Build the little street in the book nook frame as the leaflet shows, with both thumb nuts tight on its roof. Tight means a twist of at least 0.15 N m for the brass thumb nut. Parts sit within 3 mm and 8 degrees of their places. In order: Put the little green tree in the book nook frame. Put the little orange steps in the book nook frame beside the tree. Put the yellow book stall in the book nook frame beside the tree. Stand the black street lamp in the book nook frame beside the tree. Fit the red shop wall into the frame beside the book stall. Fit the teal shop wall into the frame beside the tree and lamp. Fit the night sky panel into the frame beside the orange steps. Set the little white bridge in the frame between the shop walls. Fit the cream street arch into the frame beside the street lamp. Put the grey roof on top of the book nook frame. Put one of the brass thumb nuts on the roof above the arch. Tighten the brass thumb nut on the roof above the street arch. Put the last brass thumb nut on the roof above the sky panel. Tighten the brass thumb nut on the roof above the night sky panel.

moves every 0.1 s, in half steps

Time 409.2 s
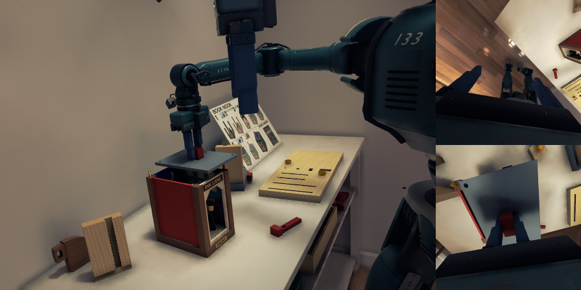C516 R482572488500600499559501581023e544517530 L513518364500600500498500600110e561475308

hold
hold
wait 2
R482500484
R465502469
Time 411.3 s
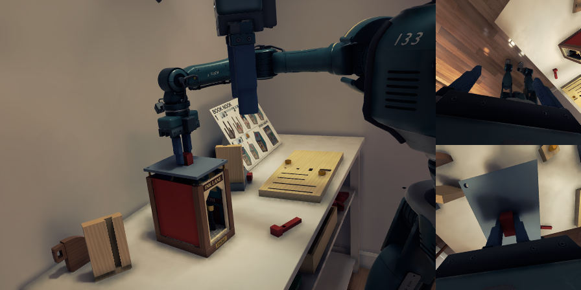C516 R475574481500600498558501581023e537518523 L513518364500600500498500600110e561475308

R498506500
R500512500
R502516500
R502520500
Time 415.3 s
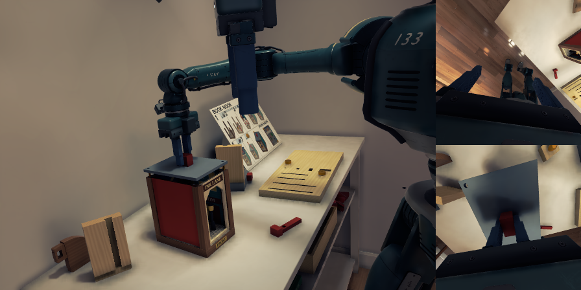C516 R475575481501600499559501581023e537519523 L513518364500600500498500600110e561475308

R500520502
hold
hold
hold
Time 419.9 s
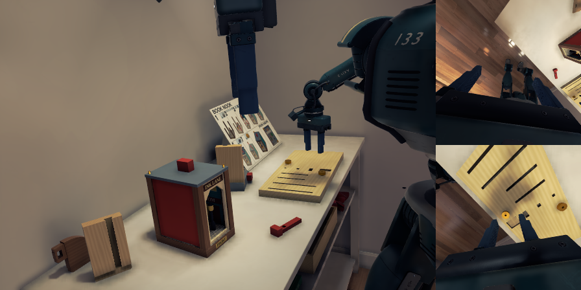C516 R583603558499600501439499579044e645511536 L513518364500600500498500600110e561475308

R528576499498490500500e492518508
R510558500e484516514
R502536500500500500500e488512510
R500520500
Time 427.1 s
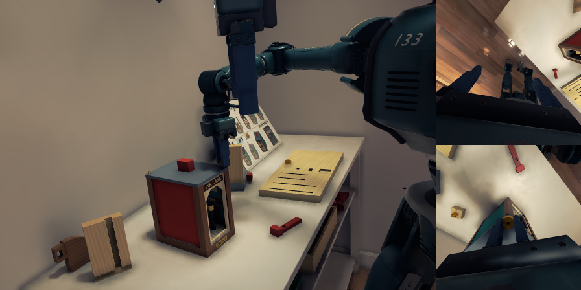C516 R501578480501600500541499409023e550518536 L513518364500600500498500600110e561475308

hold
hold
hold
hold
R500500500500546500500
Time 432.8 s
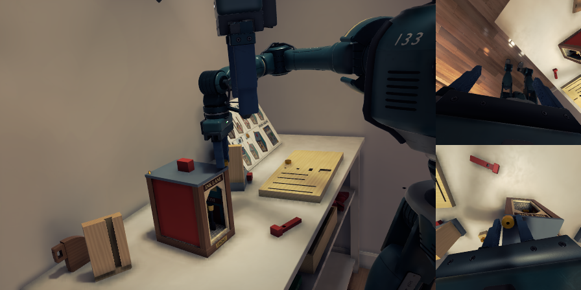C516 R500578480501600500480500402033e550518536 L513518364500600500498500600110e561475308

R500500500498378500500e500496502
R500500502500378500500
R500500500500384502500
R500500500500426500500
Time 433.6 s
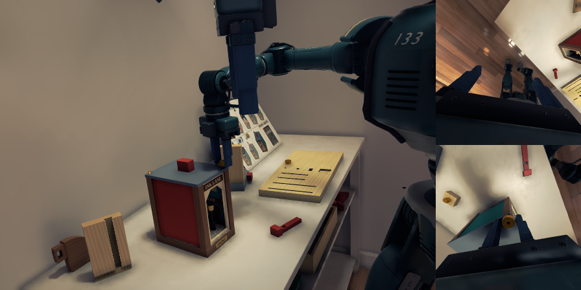C516 R500578480501600500560499420032e550518536 L513518364500600500498500600110e561475308

R500500500500600500500e500496502
R500500500500622500500
R500500500500622500500
R500500500500622498500
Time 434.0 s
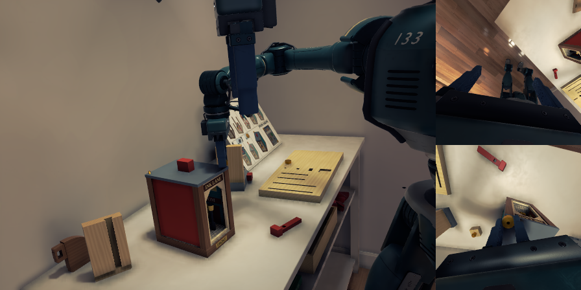C516 R500578480500600499478499402023e551518536 L513518364500600500498500600110e561475308

R500500500500624498500e498498500
R500500500500624498500
R500500498500624498500
R500500498502624498500
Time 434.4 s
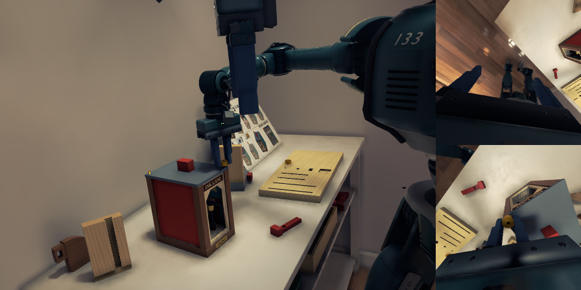C516 R500578480500600499415500447023e551518536 L513518364500600500498500600110e561475308

R500500498502624498500e498498500
R500500500500622498500
R500500500500624498500
R500500500500624498500e496498500
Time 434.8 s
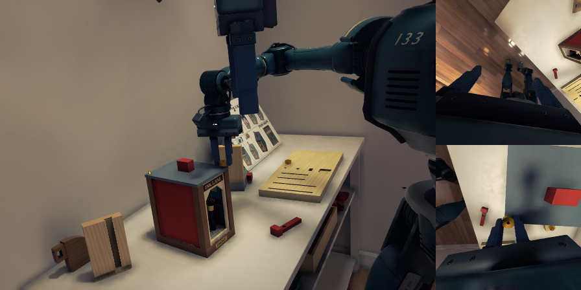C516 R501578480500600499410500544023e551518536 L513518364500600500498500600110e561475308

R498500500500624498500
R498500500500624498500
R498500500500624498500
R498500500500624498500e498498500
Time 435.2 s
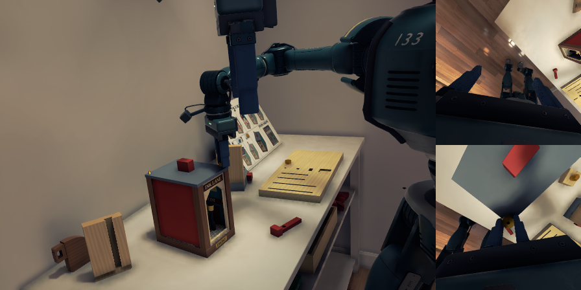C516 R501578480500600499479501598023e551518536 L513518364500600500498500600110e561475308

R498500500500622498500
R498500502500622498500
R498500502502624500500
R498500502502624500500e496496500
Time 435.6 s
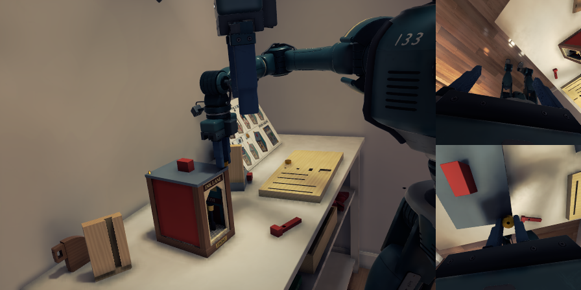C516 R501578480500600499563501578023e551518536 L513518364500600500498500600110e561475308

R498500502500624498500
R498500502500624498500
R498500502502624498500
R498500502502624498500
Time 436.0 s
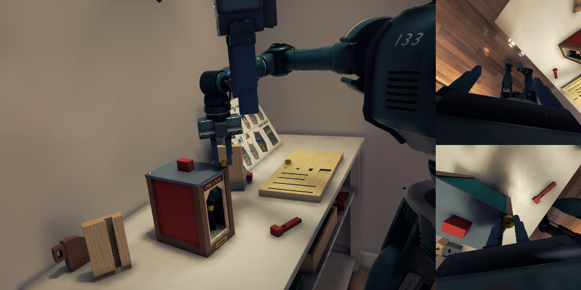C516 R501578480500600499600500499023e551518536 L513518364500600500498500600110e561475308

R498500502502616498500e498496500
R500500502500574498500
R500500502500528498500
hold
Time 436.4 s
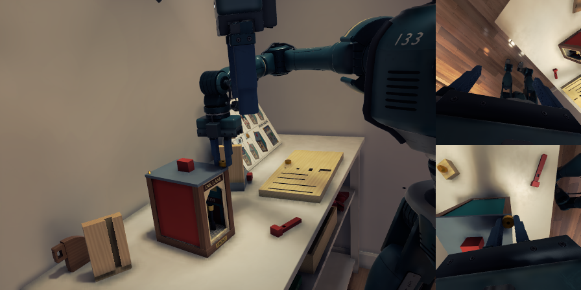C516 R501578480500600500590500457023e551518536 L513518364500600500498500600110e561475308

hold
R500500502500450498510
R500500502500400500500
R500500502500378500500
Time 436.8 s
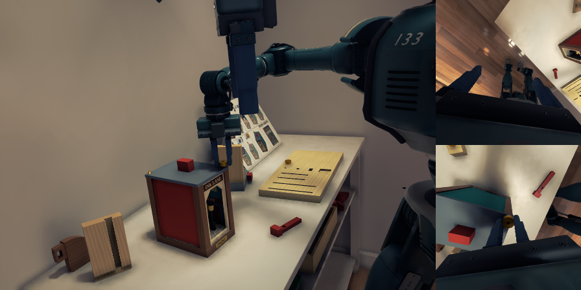C516 R501578480500600499600500501023e551518536 L513518364500600500498500600110e561475308

R498500502500376500500e496494500
R498500500500376500500
R500500498500376500500
R502500500500376500500
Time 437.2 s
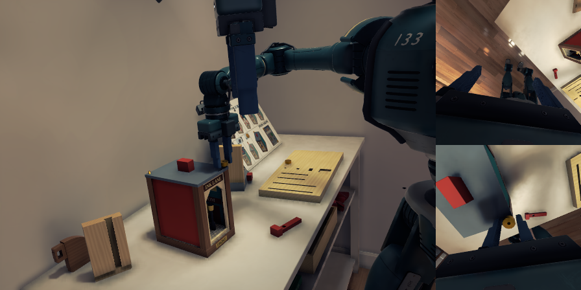C516 R500578480500600500561500579033e550518536 L513518364500600500498500600110e561475308

R500500500500376500500
R500500500498378500500e498496502
R500500500498378500500
R500500500498376502500
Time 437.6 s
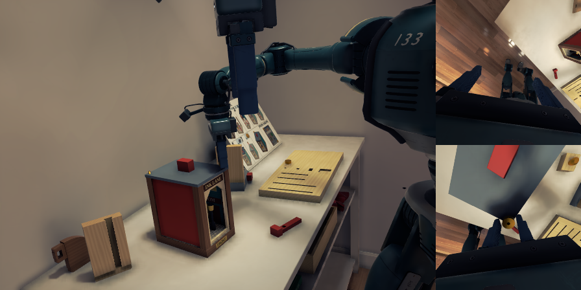C516 R500578480500600499477501597033e550518536 L513518364500600500498500600110e561475308

R500500500500376502500
R500500500500378502500
R500500500500378500500e500496502
R500500500500376500500
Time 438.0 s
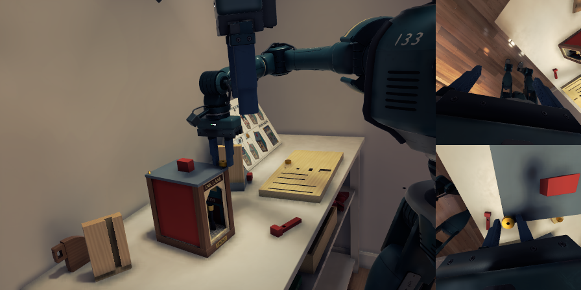C516 R500578480500600499410500543033e551518536 L513518364500600500498500600110e561475308

R500500500500376500500
R500500500498376500500
R500500500498378500500e498498500
R500500500500378500500
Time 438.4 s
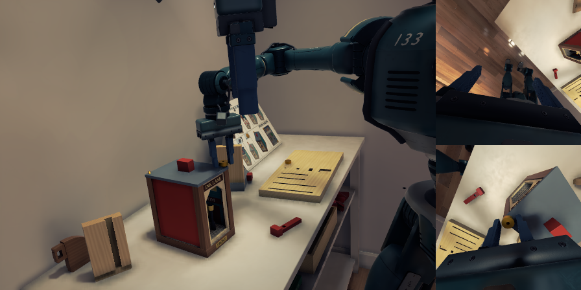C516 R500578480501600499410500456033e551518536 L513518364500600500498500600110e561475308

R500500500500376502500
R500500500500376500500
R500500500500376500500e500496502
R500500500500376500500
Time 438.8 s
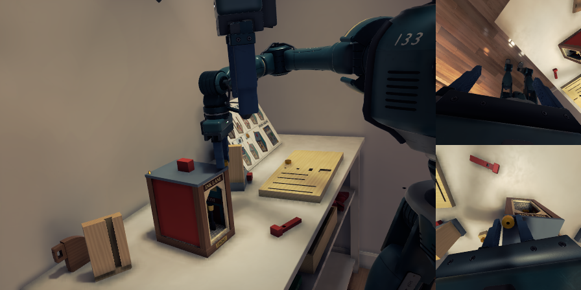C516 R500578480501600500479500402033e550518536 L513518364500600500498500600110e561475308

R500500500498378500500
R500500500498378500500
R500500500500386500500e500496502
R500500500500426500500
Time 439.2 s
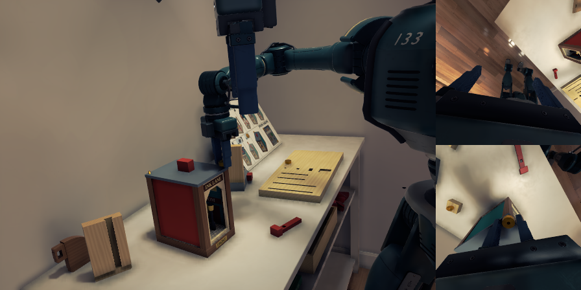C516 R500578480501600500558499419033e550518536 L513518364500600500498500600110e561475308

hold
R500500500500496500500
hold
R500500500500508500467
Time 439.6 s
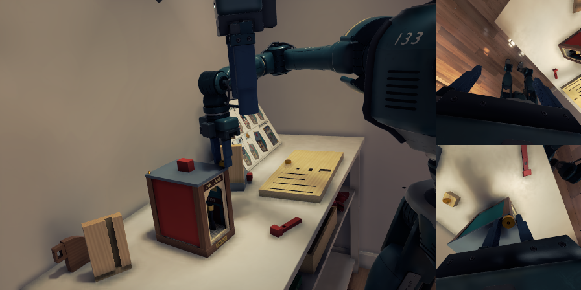C516 R500578480501600500562499422033e550517536 L513518364500600500498500600110e561475308

R500500500500550500500
R500500500500596500500
R500500500502618500500
R500500500502622500500e498496500
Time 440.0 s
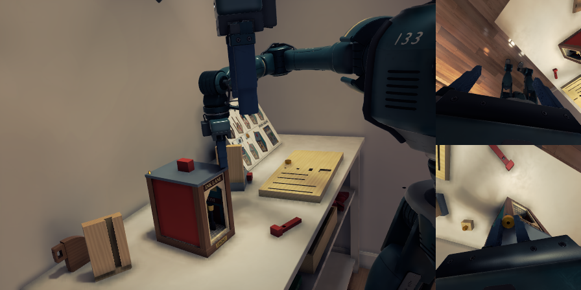C516 R500578480501600500500500400025e550518536 L513518364500600500498500600110e561475308

R500500500500624500500
R500500500500624500500
R500500500500624498500
R500500498500622498500e498498500
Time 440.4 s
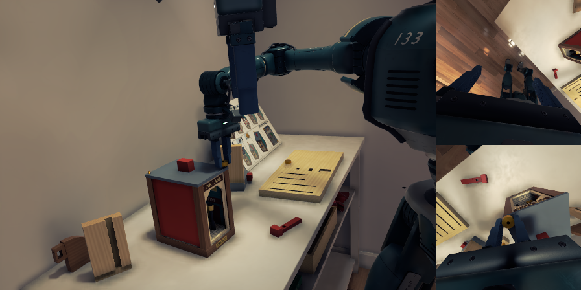C516 R500578480500600499421500438025e551518536 L513518364500600500498500600110e561475308

R500500498502622498500
R500500498502624498500
R500502498500624498500
R500502500500624498500e498498500
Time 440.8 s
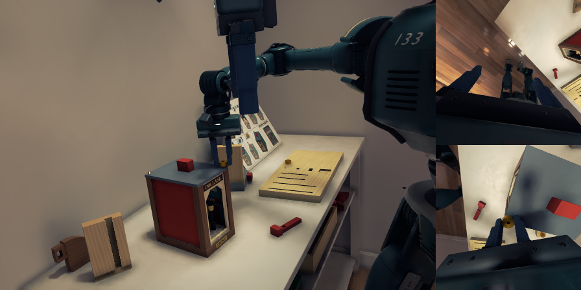C516 R501578480500600499403500523025e551518536 L513518364500600500498500600110e561475308

R500502500500624498500
R498500498500622498500
R498500498500622500500
R498500498500624500500e496496500
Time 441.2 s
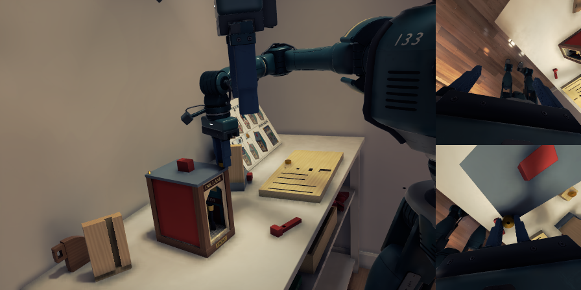C516 R501578480500600499447501585025e551518536 L513518364500600500498500600110e561475308

R498500500500624500500
R498500500500624500500
R498500500500624498500
R498500500500624498500
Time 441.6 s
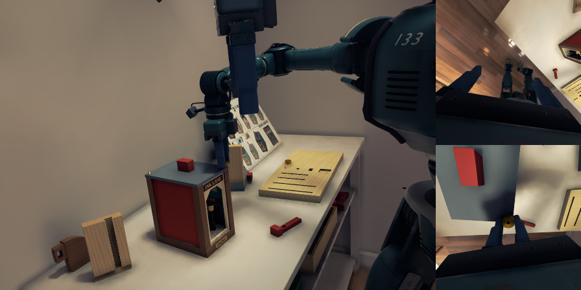C516 R501578480500600499534501594025e551518536 L513518364500600500498500600110e561475308

R498500502502624498500e498496500
R498500502502624500500
R498500502502624498500
R498500502502622498500
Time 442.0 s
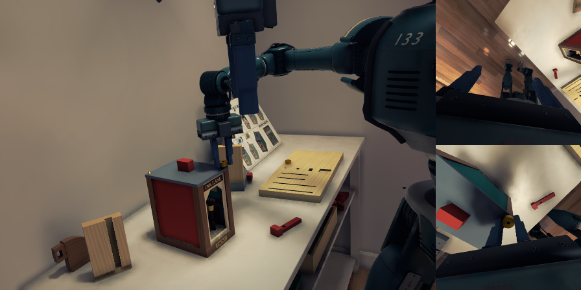C516 R501578480500600499598500521025e551518536 L513518364500600500498500600110e561475308

R498500502502622498500e496498498
R498500502502616498500
R500500502500574498500
R500500502500528500500
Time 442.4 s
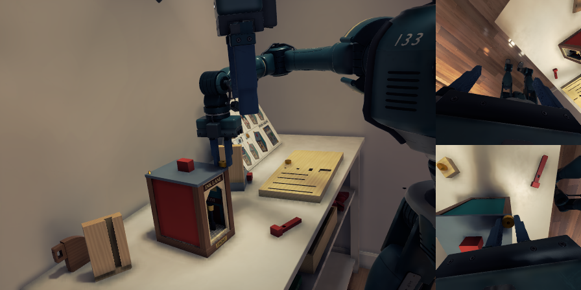C516 R501578480500600499591500458025e550518536 L513518364500600500498500600110e561475308

hold
hold
R500500502500450500510
R500500502500400500508
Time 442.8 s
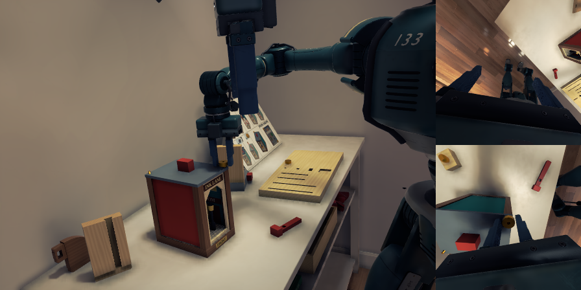C516 R500578480500600500595500469031e551518536 L513518364500600500498500600110e561475308

R500500500500380500500e498494500
R500500500500378500500
R500500498500376500500
R500502500500376500500
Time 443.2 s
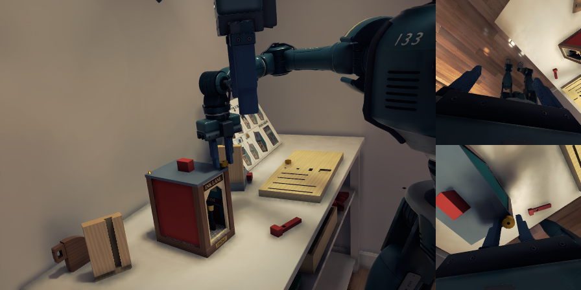C516 R501579480500600500578500563033e550518536 L513518364500600500498500600110e561475308

R500500500498376500500
R500500500498378500500e500496502
R500500500498378502500
R500500500500376502500
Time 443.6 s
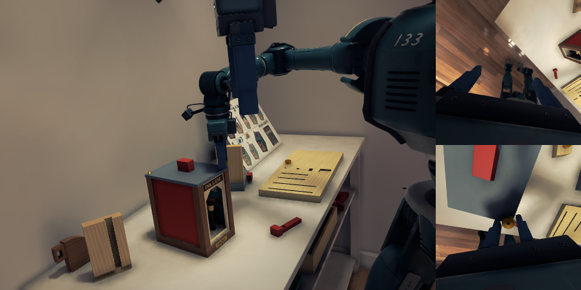C516 R500579480500600499499501600033e551518536 L513518364500600500498500600110e561475308

R500500500500376502500
R500500500500378500500e500496502
R500500500500378500500
R500500500498376500500
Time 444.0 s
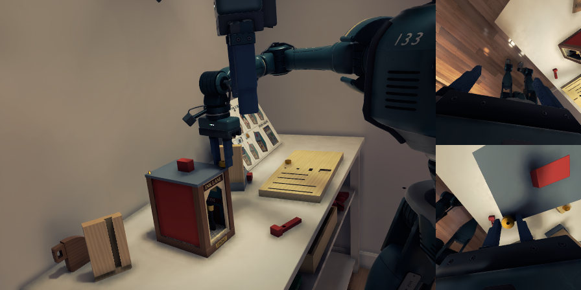C516 R500579480500600500429500570033e551518536 L513518364500600500498500600110e561475308

R500500500498376500500
R500500500500378500500
R500500500500378502500e496496498
R500500500500376500500
